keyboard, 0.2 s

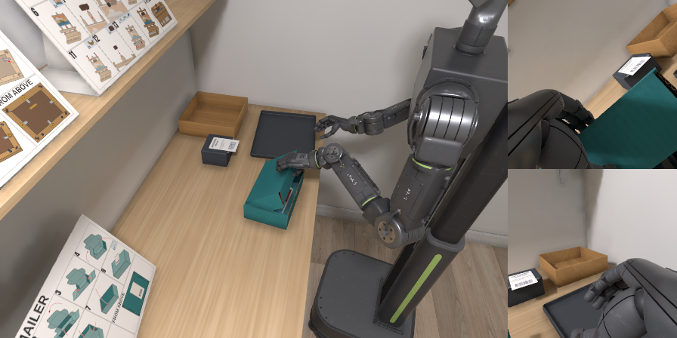R 265 781 1039, -74 66 -14, -37 -22 90, 31, tips 12 17 105, 18 61 105, 4 61 105, -10 61 102, -23 63 92. L 128 815 856, -34 93 12, 88 37 -31, 42, tips 14 -12 104, 18 -66 105, 3 -67 105, -10 -67 102, -23 -68 91. Base. Camera 1763, 1 69 73, 100 -1 0

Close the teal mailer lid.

R> d3 f3 w4 i3 q2 L> d5 f8 s1 i2 j4 x15
